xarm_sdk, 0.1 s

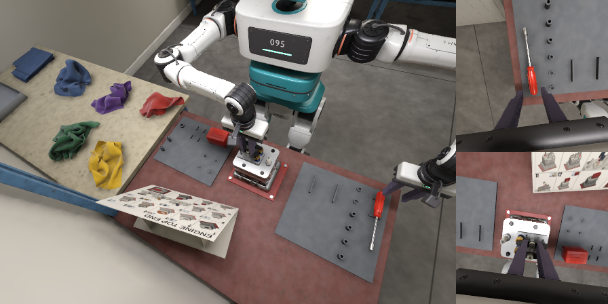R 431 20 222, 0 0 -100, 0 -100 0, 22. L 342 507 122, 0 0 -100, 5 -100 0, 44. Base. Camera 724 209 866, -35 -34 -88, -47 87 -15
right.set_servo_cartesian([430.5, 20.3, 221.7, -179.9, 0.2, 0.2])
right.set_gripper_position(145)
left.set_servo_cartesian([341.8, 506.8, 121.7, 179.9, -0.1, 3.0])
left.set_gripper_position(291)
base.move(0.0, 0.0, 0.0)

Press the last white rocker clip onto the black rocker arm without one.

right.set_servo_cartesian([430.5, 20.3, 222.7, -180.0, 0.1, 0.2])
right.set_gripper_position(192)
base.move(0.1, 0.1, 0.0)
